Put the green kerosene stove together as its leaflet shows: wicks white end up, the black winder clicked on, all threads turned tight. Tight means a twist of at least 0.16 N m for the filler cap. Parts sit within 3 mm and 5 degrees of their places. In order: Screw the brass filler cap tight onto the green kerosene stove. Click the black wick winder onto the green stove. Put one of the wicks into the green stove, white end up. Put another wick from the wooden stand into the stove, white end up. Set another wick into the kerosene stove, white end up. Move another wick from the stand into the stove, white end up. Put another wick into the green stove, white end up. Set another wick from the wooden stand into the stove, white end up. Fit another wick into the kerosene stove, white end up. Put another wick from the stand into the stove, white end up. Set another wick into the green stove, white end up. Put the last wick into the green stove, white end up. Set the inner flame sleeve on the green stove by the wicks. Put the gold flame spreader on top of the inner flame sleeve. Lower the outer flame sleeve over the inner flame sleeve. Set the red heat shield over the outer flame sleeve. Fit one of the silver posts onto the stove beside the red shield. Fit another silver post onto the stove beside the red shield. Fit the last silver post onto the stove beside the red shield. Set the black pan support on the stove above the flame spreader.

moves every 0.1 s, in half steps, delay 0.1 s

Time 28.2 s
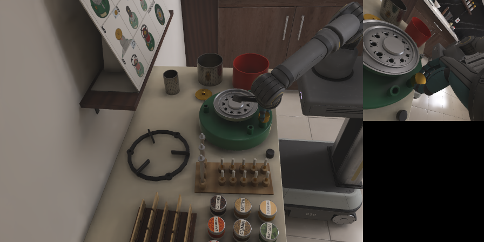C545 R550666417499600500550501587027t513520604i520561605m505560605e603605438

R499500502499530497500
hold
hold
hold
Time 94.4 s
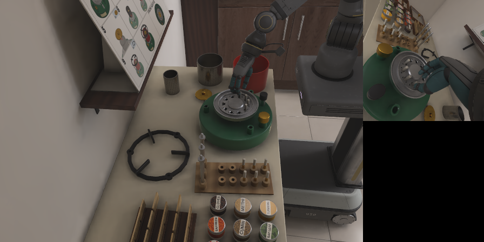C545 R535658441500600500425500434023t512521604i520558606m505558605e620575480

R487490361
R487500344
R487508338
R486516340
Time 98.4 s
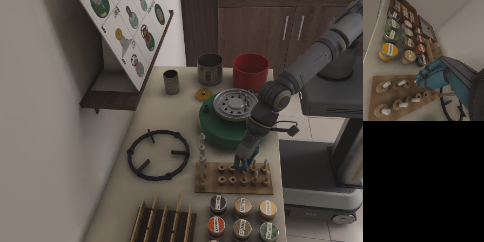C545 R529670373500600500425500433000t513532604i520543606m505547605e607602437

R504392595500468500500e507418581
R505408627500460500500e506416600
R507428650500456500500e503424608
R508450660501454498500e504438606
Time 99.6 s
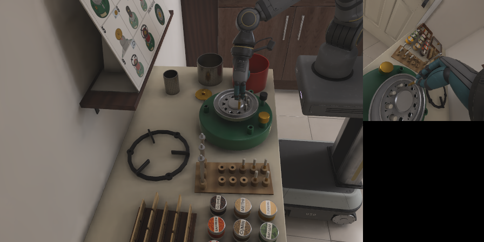C545 R532650424500600500467500406000t513532604i520543606m505547605e609579470

hold
hold
R501508498
R499518496
R499524496
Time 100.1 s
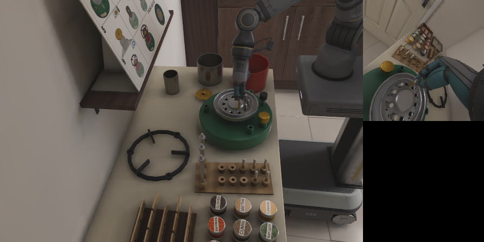C545 R532651424500600500467500406000t513532604i520543606m505547605e609579470

R499526497
R499532502
R501540504
R501544504
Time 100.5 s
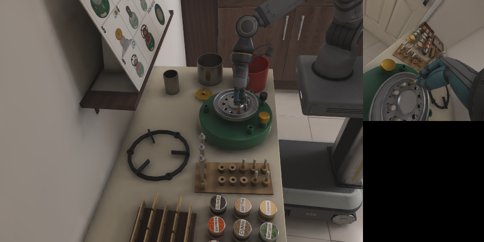C545 R532656424500600500467501406000t513532604i520543606m505547605e608580469

R501540504
R501532504
R501524504
R501514504
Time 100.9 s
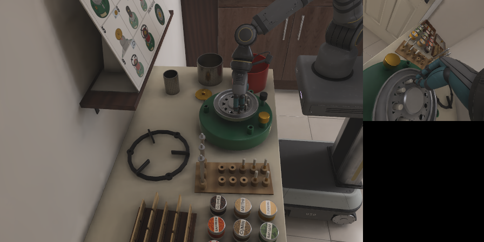C545 R532663424501600500467501406000t513532604i520543606m505547605e606581468

hold
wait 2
R499498502t500501500
R499496502m500499500
R499488502t500499500i500501500m500501500
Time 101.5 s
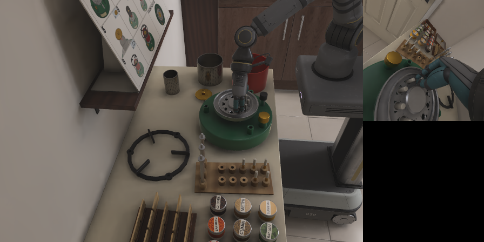C545 R532664425500600500467500406000t513532604i520543606m505547605e605581468

R499478502t500499500i500502500m500502500
R500466500t500498500i500503500m500502500
R498460493t500497500i500503500m500503500
R497462467t500494500i500507500m500506500
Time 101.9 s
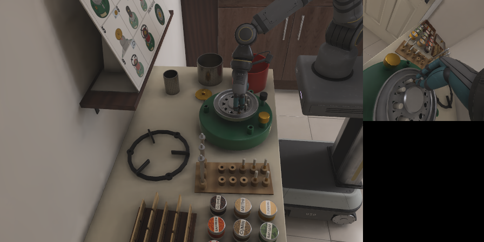C545 R532661425500600500467500406003t513531604i520544605m505549605e606581468

R496470435t500490500i500513500m500509500
R495486396t500493500m500507500e489522454
R494502366499498502500e481534436
R493522350t500498500e473548422
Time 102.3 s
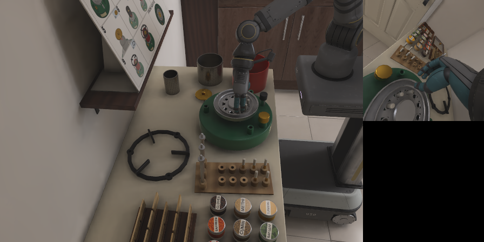C545 R531656416501600501467501406021t513522605i520555605m505557605e606582466

R493538350e469558421
R495556375e468562429
R495566402e472558443
R496562441e478544462
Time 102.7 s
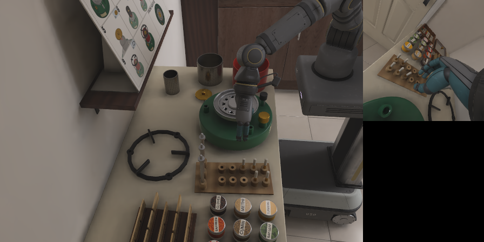C545 R530661391500600501468501405024t513521604i520558605m505558605e601591453

R498550470e485528477
R499530491
hold
hold
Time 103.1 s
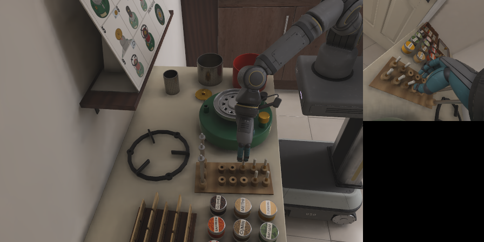C545 R530670383500600501468501405025t513521605i520558605m505558605e598596448

hold
hold
R502516501t500504500i500497500m500497500
R502532501498500499500t500506500i500494500m500495500
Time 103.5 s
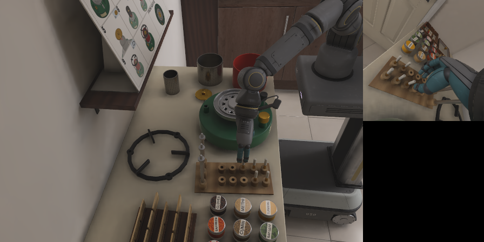C545 R530671384500600500468500405024t513521605i520558605m505558605e598597448

R502542501m500495500
R502536501t500505500i500494500m500495500
Rt500504500i500494500m500495500
R499510502t500504500i500494500m500495500
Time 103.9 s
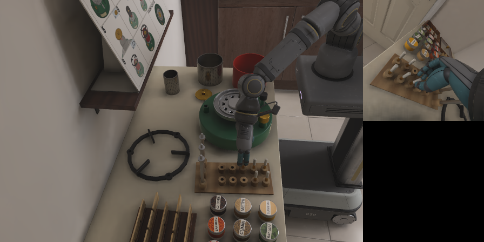C545 R530677383500600500468500405011t513527605i520551606m505552605e597598447

R499502502t500505500i500494500m500495500
Rt500505500i500494500m500495500
Rt500505500i500495500m500495500
Rt500502499i499497499m500499499
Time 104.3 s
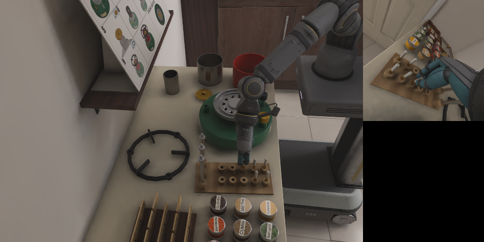C545 R530678383500600500468500405001t513532605i521545606m505546606e596599447

Rt500503499m500499499
hold
Rt500503499m500499499
hold
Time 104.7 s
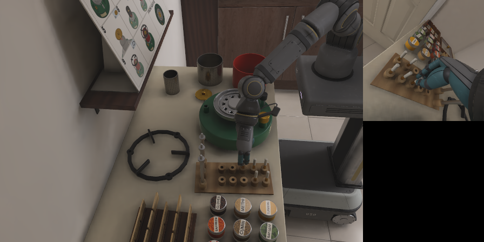C545 R530678383500600500468500405000t513532605i520544606m505546606e596599447

hold
R499480502
R499460504
R496426511500504500500
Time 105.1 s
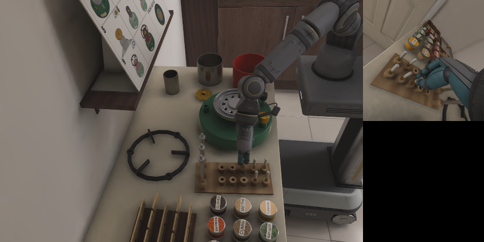C545 R530677383500600500468500405000t513532605i520544606m505546605e597598447

R493404525500508500500
R488390555500512500500
R482390589500516500500e537446545
R479402622500522500500
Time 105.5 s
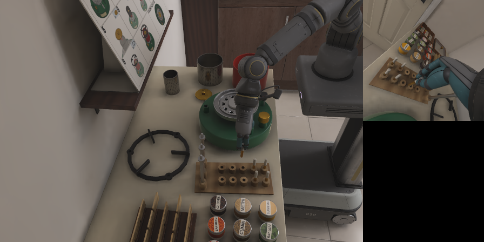C545 R529662388500600499464499407000t513532605i520544606m505546605e600593451

R483418641500524500500
R489436653501526498500
R495452660501526498500
R502468665501524498500
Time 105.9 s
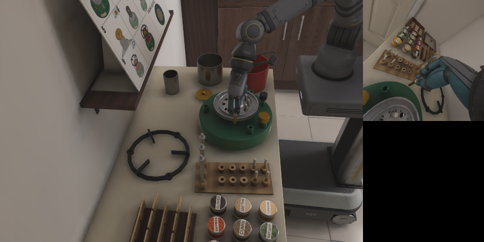C545 R526648411499600499451499413000t513532605i520544606m505546605e607583461

R509482663501522498500
R515504646503520499500
R518522619503516499500
R514534579
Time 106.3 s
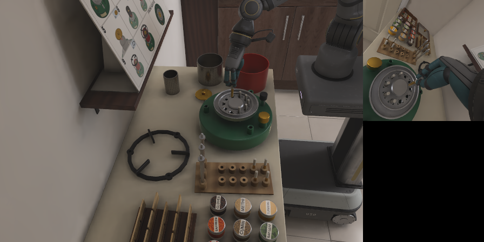C545 R528646436500600499440499420000t513532605i520544606m505546605e614577474

R509536546500506500500
R503526520
hold
hold
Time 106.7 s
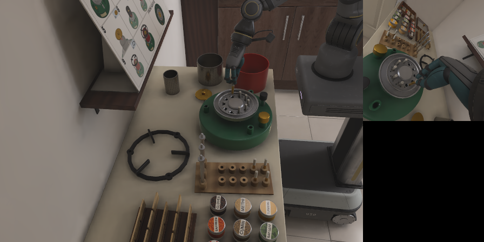C545 R529651444499600499437499422000t513532605i520544606m505546605e616576478

R499500502503500499500
hold
hold
hold
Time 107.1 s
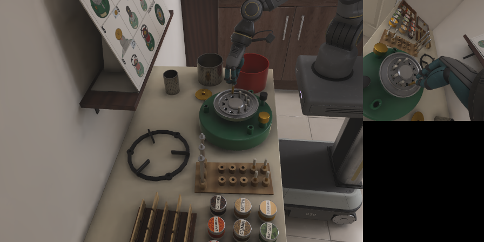C545 R529651444500600500437500422000t513532605i520544606m505546605e615576478

R498508499
R497516497
R497522497
R499526497
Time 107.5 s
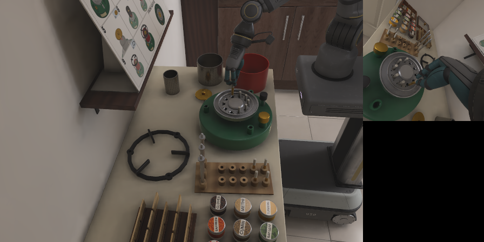C545 R529653444500600500437500422000t513532605i520544606m505546605e615576477

R499532502
R501540503
R501542504
R501540504497500501500e487506484
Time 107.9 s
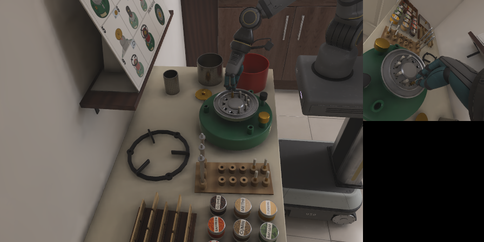C545 R529658444500600500438500422000t513532605i520544606m505546605e613577476

R501534504
R501524504
R499514504
hold
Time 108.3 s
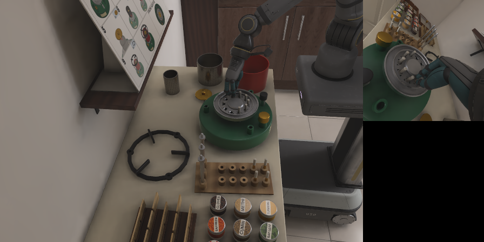C545 R529664444500600499437499422000t513532605i520544606m505546605e611578474

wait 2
R499498502t500501500i500499500m500499500
R499496502t500501500i500501500m500500501
R499488502t500499500m500501500
R499478502t500498500i500502500m500502500
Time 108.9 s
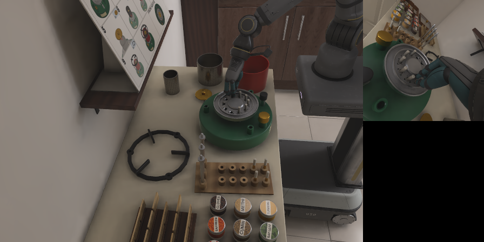C545 R529664444500600499437499422001t513532605i520545606m505547606e610578474

R500466500t500497500i500502500m500503499
R499462491t500497500i500503500m500503500
R495464460t500492500i500510500m500508500
R494470423t500491500i500512500m500509500
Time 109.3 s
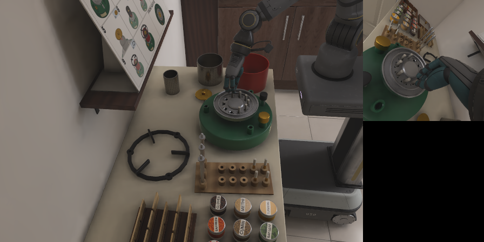C545 R529659443499600499437499422007t512529605i520547606m505550605e612577475

R494482383t500493500
R497490356i500504500m500503500
R503500341500500500500e488526428
R509506335
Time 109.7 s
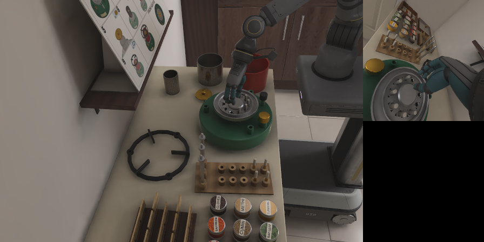C545 R528656424500600500437500422024t512521605i520558606m505558605e611578470

R517514336
R521520337
R529528340
R531536345
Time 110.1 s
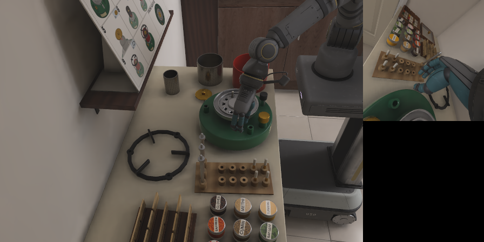C545 R531658397500600500437500422024t512521605i520558606m505558605e610584456

R532546365
R529554391e503558433
R521552431
R511544464
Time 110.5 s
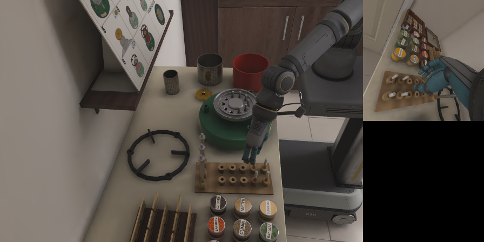C545 R536666375500600500437500422024t512521605i520558606m505558605e610594443

R505526487
R501512498
hold
hold
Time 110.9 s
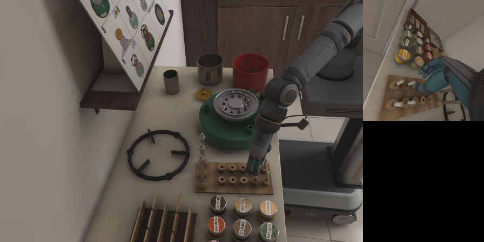C545 R537671372500600500437500422024t512521605i520558606m505558605e610598440

hold
R499516502t500505500i500496500m500497500
R501534503t500507500i500493500m500495500
R501542503i500493500m500495500
R501536503t500506500i500493500m500495500
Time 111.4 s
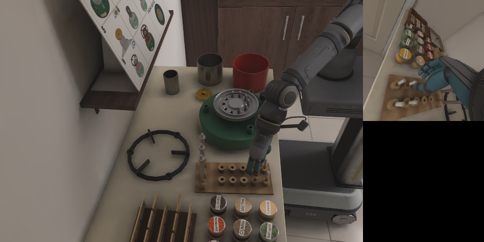C545 R537673372500600500437500422018t512524605i520554606m505555605e609598440

R499522502t500505500i500493500m500495500
R499510504501502498500t500505500i500493499m500495500
Rt500506500i499493499m500495500
Rt500506500m500495500
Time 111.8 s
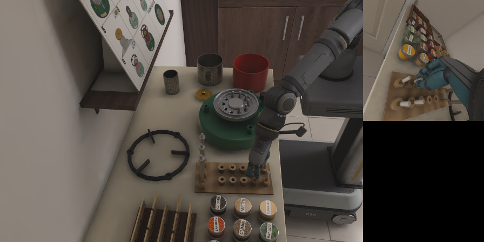C545 R537678372500600500437500422004t513531605i521546606m505549605e608600439

R499500502500500500500t500502499i499499499m500499499
Rt500504498i500499499m500499499
R499500502
hold
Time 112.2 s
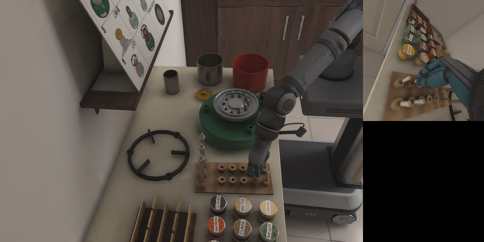C545 R537678372500600500437500422000t512532605i520543605m505548605e608600439

Rt500502499m500498499
hold
hold
R499482502
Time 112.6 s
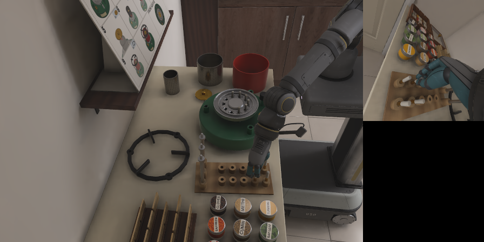C545 R537678372500600500437500422000t512533604i520543605m505548605e608600439

R499464502
R497438509
R490422522
R477408551
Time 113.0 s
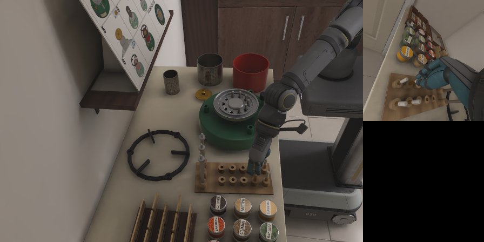C545 R537674372500600500437500422000t512532604i520543605m506548605e609598440

R464406582
R458412610e501448560
R456420627e502450565
R461432637
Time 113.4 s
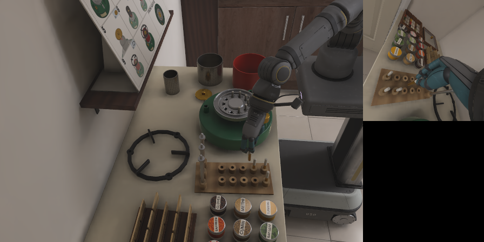C545 R532659383500600500437500422000t512533604i520543605m505548605e609591447

R467442643
R476454647
R484468643
R493490625
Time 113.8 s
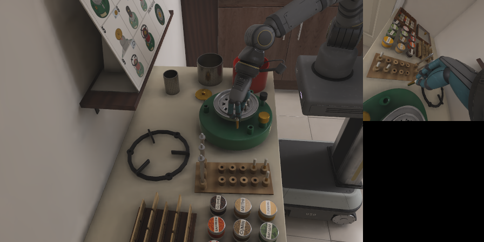C545 R527648406500600500437500422000t512533604i520543605m505548605e610583460

R497510601
R501524566
R501528539
R500522517
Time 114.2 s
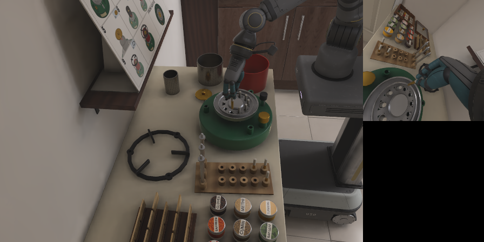C545 R526648424500600500437500422000t512533604i520543605m505548605e612579468

hold
hold
hold
hold
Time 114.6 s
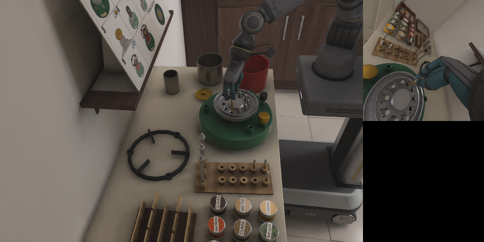C545 R526651426500600500437500422000t512533604i520543605m505548605e611579469

R496508499
R495516496
R495522496
R496526499
R500532500
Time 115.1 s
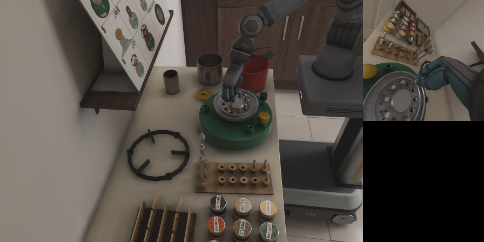C545 R525654425500600500437500422000t512533604i520543605m505548605e610580468

R503540503e492508486
R503542503
R502540505
R503532503
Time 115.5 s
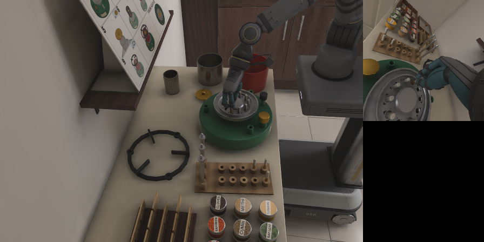C545 R526660425500600500437500422000t512533604i520543605m505548605e609581466

R503526503
hold
hold
hold
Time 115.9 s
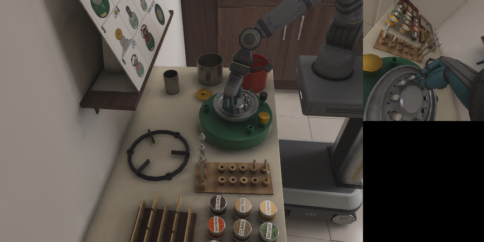C545 R526664425500600500437500422000t512533604i520543605m505547605e607582465

Rt501502499
R499496502t500501500m500499500
R499488502t500499500i500501500m500501500
R499476502t500498500i500502500m500502500
R500466500t500498500i500503500m500502500
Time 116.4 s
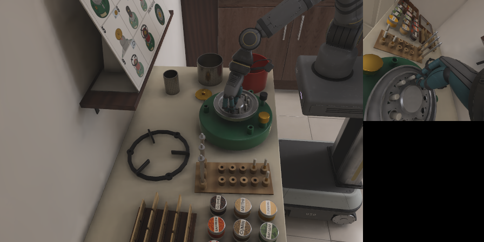C545 R526664425500600500437500422001t513532604i520543605m505548605e608581465

R503460492t500497500i500503500m500503500
R509462463t500494500i500507500m500505500
R520470428t500491500i500512500m500509500
R530486389m500506500
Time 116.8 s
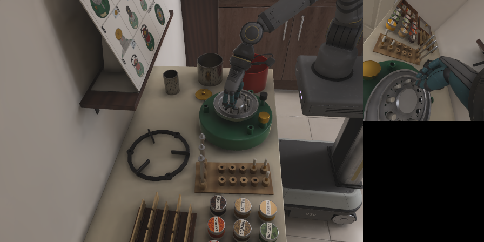C545 R526658424500600500437500422008t513529604i520547605m505551605e610580466

R539502363t500495500m500504500
R542520349e509530429
R542536349e508540420
R537554371e502544424
